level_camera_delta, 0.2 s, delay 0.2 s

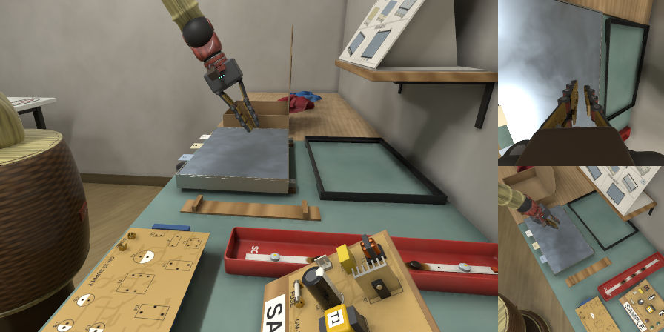R 6 206 850, 50 86 -7, 86 -51 -9, 13. Base. Camera 300, 0 37 93, 100 0 0

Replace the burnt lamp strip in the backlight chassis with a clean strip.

R556502481502499521500 B500500500
